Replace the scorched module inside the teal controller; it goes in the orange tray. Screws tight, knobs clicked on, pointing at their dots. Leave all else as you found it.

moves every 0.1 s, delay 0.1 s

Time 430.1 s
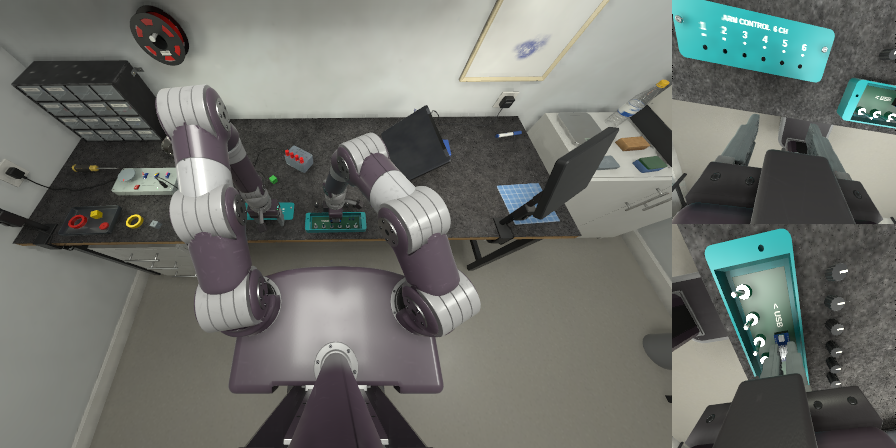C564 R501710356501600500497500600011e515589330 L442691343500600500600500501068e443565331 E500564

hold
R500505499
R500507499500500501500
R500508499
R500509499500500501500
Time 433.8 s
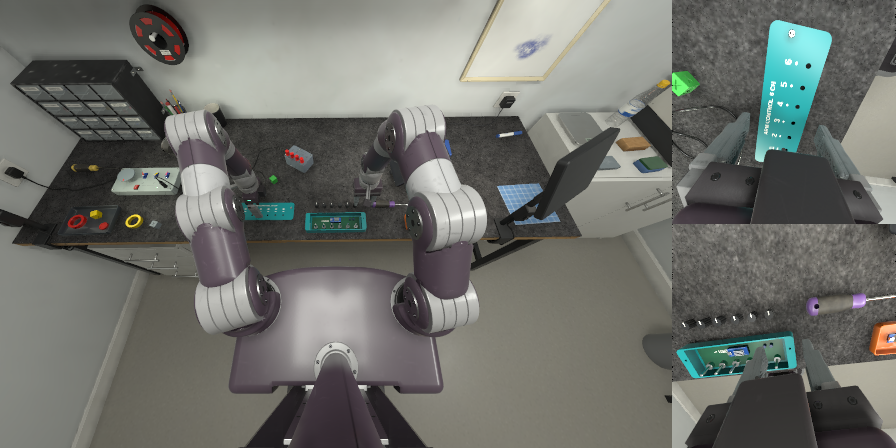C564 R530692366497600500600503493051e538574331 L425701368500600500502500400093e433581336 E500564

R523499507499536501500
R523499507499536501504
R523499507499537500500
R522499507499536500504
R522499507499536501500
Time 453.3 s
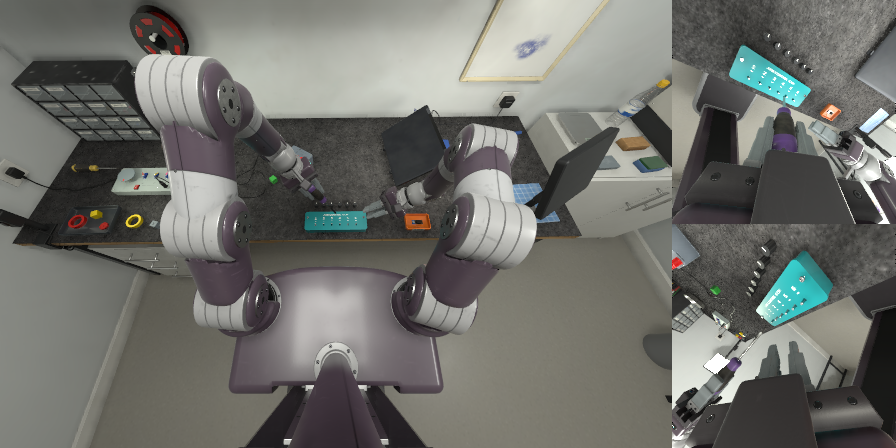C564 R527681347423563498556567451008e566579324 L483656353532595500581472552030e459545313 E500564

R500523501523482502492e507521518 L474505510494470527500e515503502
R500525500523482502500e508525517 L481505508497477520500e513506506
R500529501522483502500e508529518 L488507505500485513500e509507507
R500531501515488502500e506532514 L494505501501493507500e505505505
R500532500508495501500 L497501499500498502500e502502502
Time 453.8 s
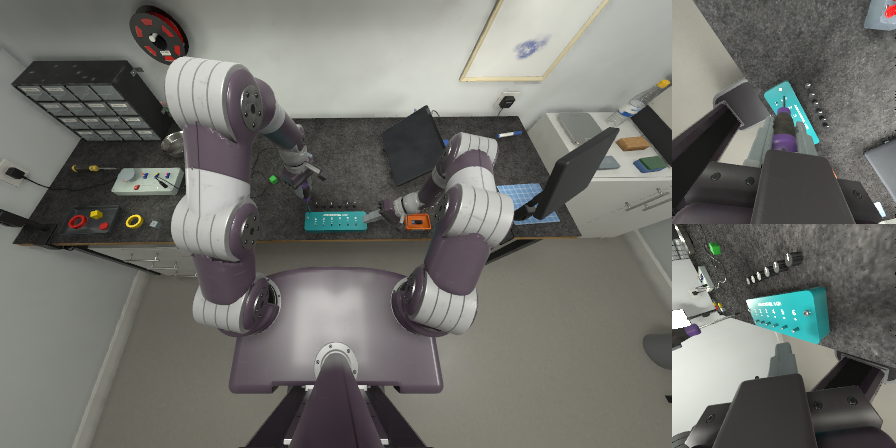C564 R527697347420560497560580499000e570594333 L474660357500600501561499579030e465548314 E500564

R500524499 Le500501501
R500515498
R500509499
R500508500
R500506500 L500500500
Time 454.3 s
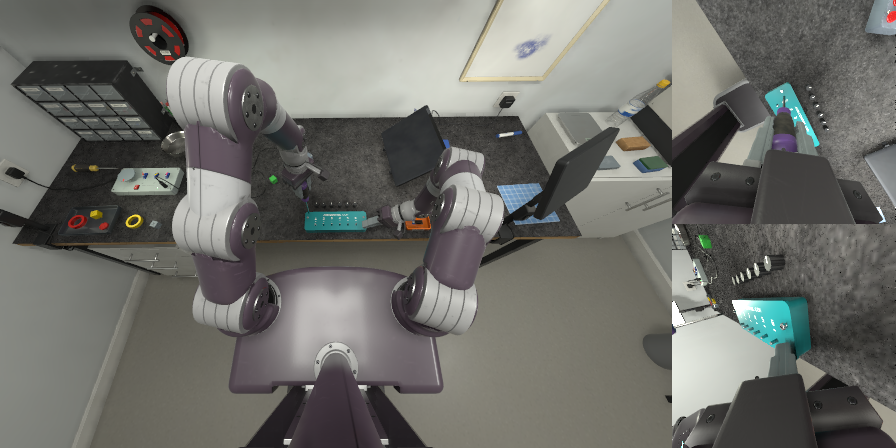C564 R528705348419559498559581502000e571603335 L474660357500600500561500580030e465548315 E500564

hold
R499506500500500498500
hold
hold
hold
hold
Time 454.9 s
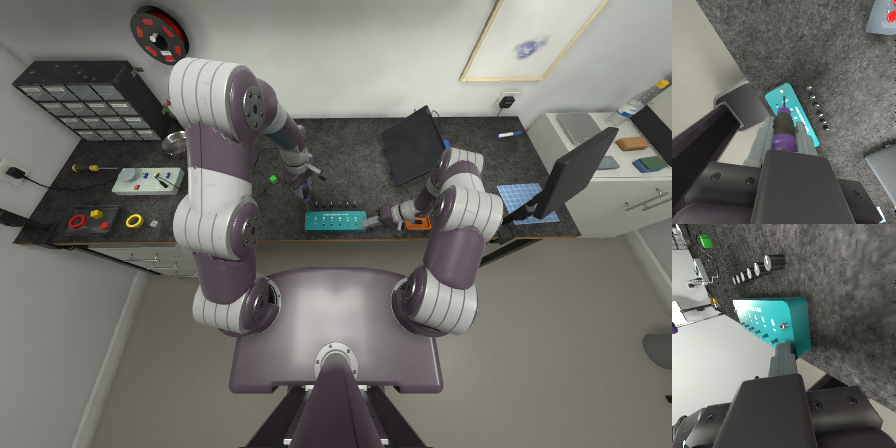C564 R528705348419559498559581502000e571603335 L474660358500600500561500580030e465548316 E500564

L500499501
hold
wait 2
L503504493
L505508487
L504505491
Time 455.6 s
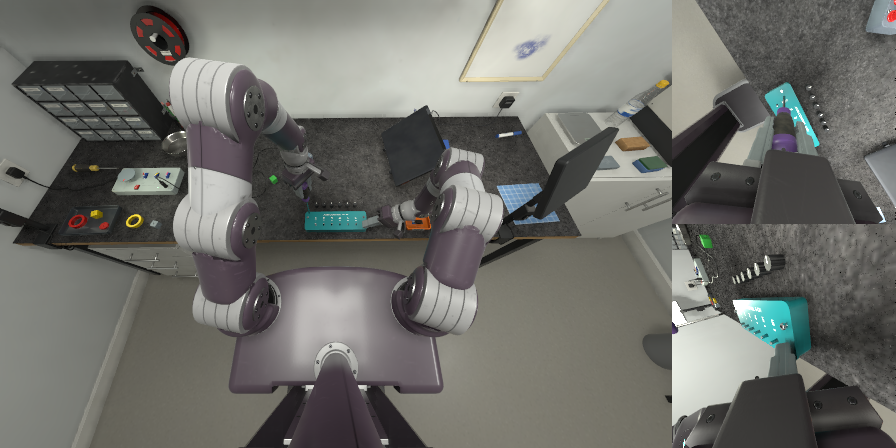C564 R528705348419559497559581502000e571603335 L475662356500600500561500580030e466548316 E500564

hold
hold
hold
hold
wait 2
L492503504
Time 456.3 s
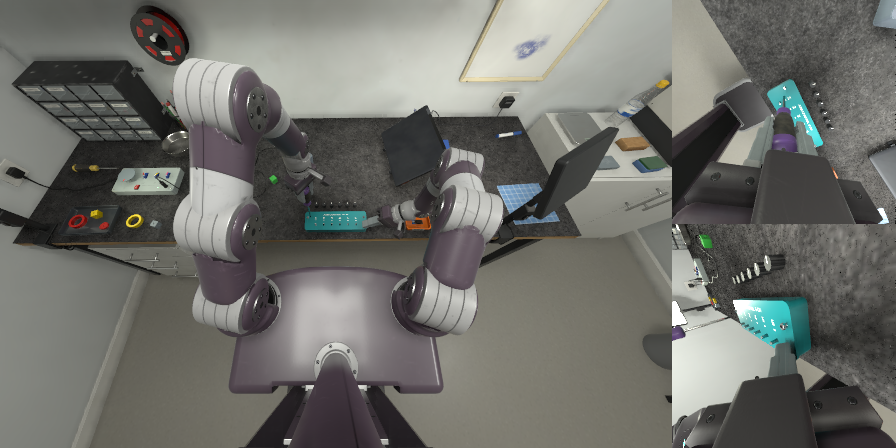C564 R528705348419559498559581502000e571603335 L476662354500600500561500580030e466548316 E500564

L486507508
L490509506
L497507502
L500505500
hold
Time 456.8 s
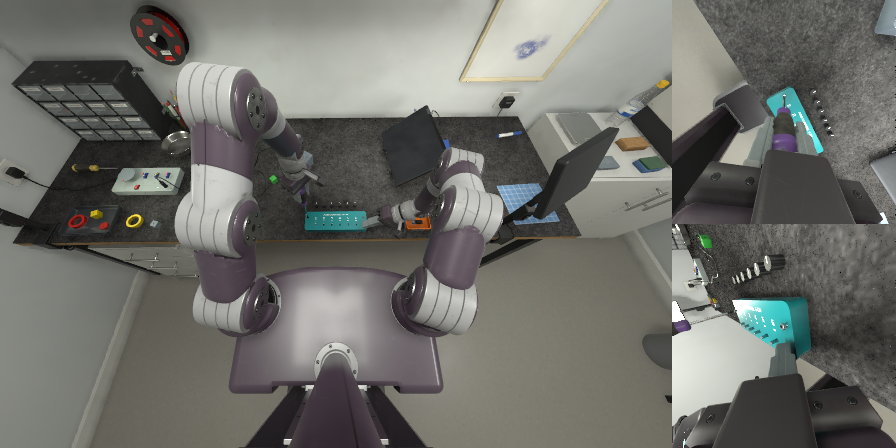C564 R528705348419559497559581502000e571603335 L472666357500600500561500580030e464551319 E500564

L500501500
L500502500
L500504500
L500506500500504501500
L499505500500524501500
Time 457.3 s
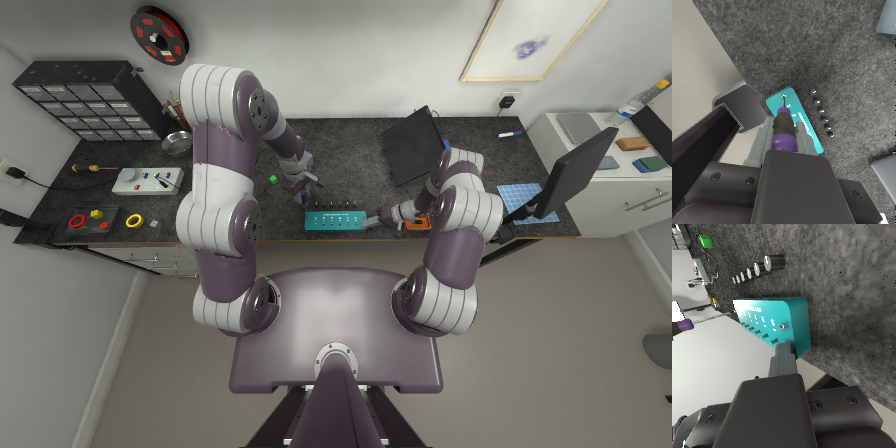C564 R528705348419559498559581502000e571603336 L472667357500600500562500578030e464552320 E500564

L499505500500545501500
L499505500500554501500
L499505500500557501500
L500505501500557502500
L500505501500556502500
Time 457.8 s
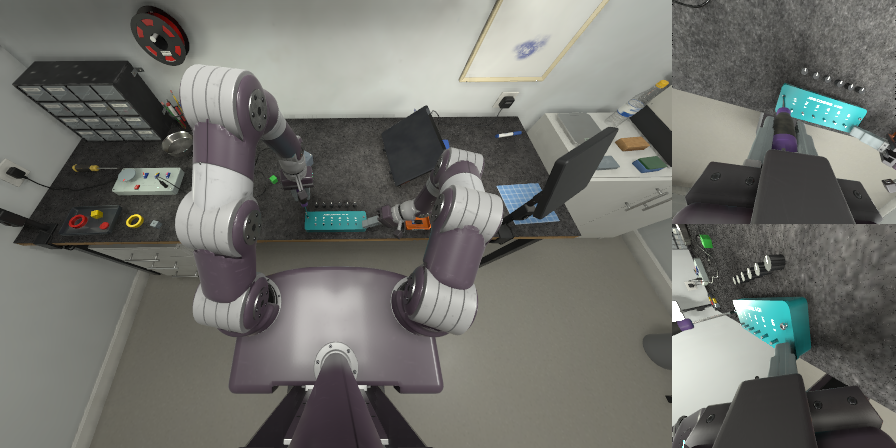C564 R528705348419559498559581502000e571603336 L473667357501600500600499492030e464552320 E500564

L499506500500557501500
L499506500501556501500
L499505500501556501500
L500505500501556501500
L500506500501556501500
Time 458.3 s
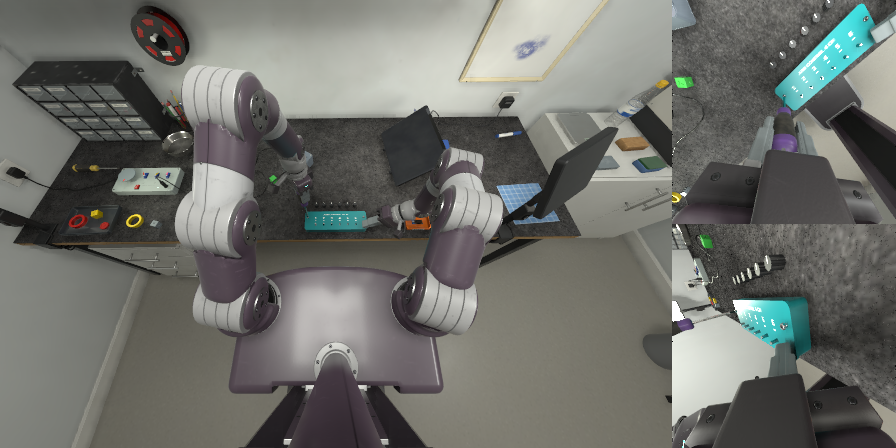C564 R528705348419559498559581502000e571603336 L473667357501600500540499408030e465552320 E500564

L500506500501556501500
L500505500501557501500
L499505500501557501500
L499505500500556500500
L499506500500556500500
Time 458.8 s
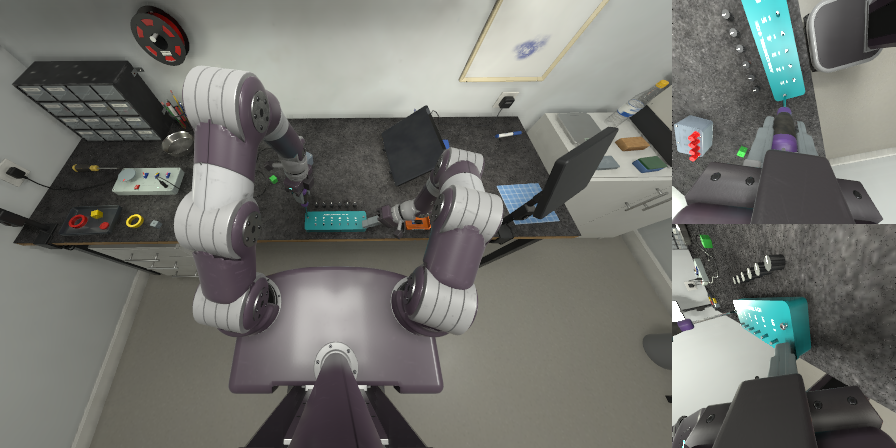C564 R528705348419559498559581502000e571603336 L473667357500600500438500421030e465552320 E500564

L500505499500556501500
L499505499500552501500
L499505499500533500500
L499505499500511500500
hold
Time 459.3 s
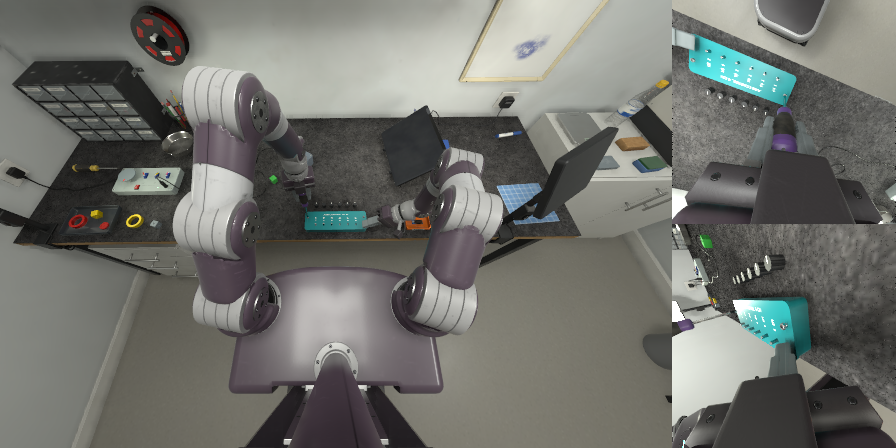C564 R528705348419559498559581502000e571603336 L473668357500600500402500481030e465552320 E500564

hold
L499492500500487500500
L499480500500472500500
L500480501500461500500
L501490500499455500500
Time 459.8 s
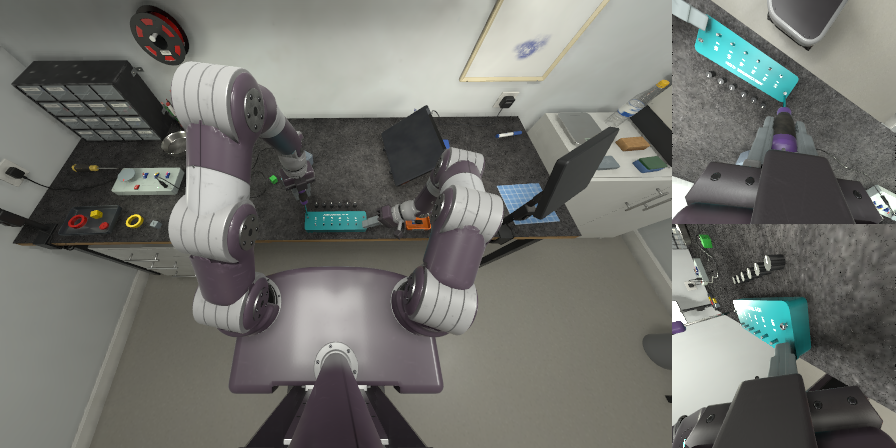C564 R528705348419559497559581502000e571603335 L473662357500600501416500446030e464548316 E500564

L501495501499452500500
L500496501500451500500
L500496501500451500500
L501497501500451500500
L501498501500451500500
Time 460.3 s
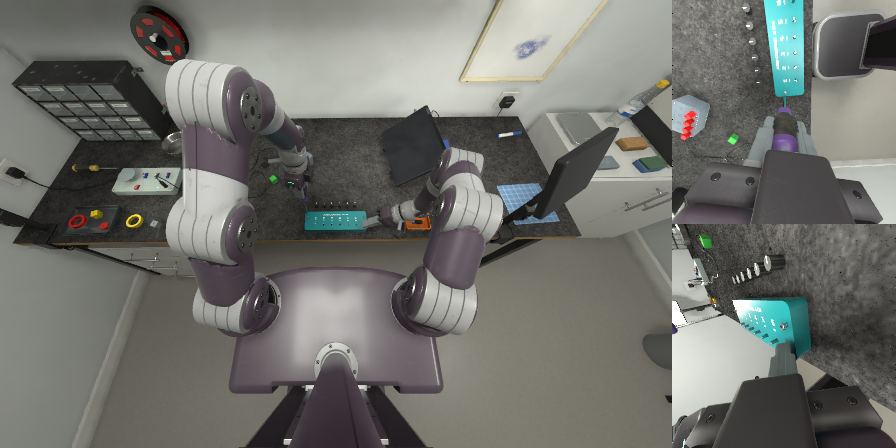C564 R528705348419559497559581502000e571603335 L473659357500600500494500400030e464548315 E500564

L500499500500453499500
L500502500500462499500
L500505500500472500500
L500503500500484500500
hold
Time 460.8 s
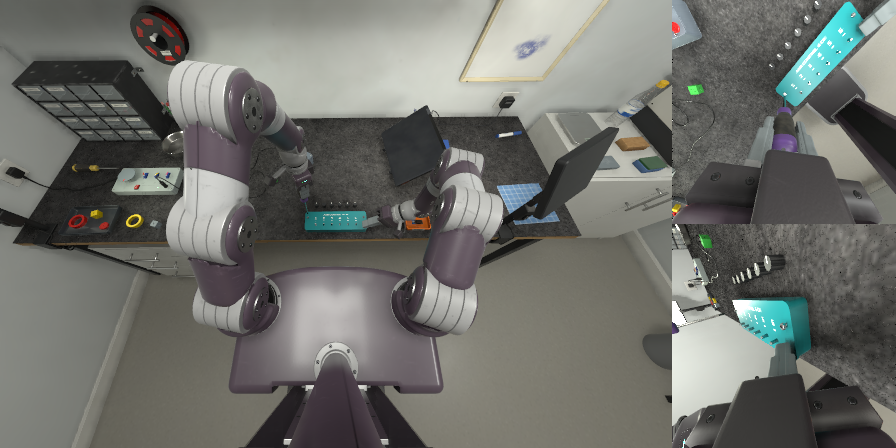C564 R528705348419559497559581502000e571603335 L473661357500600500554500416030e464549315 E500564

L500500500
L500500500500500500500
hold
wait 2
L499507499500499500500
L497513498500498500500
